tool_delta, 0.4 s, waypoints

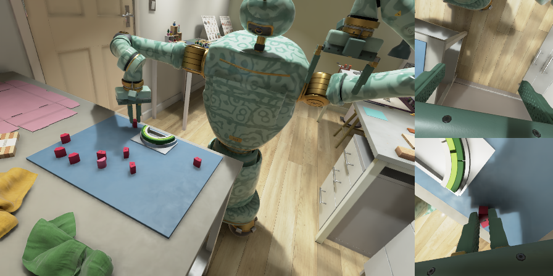R -213 414 692, 0 100 0, -88 0 -47, 14. L 355 141 545, 0 100 0, 94 0 -34, 110. Base. Camera 1218, 8 55 83, 99 -15 0

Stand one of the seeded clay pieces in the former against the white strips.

R501499477500500502497 L500500500 B500500500
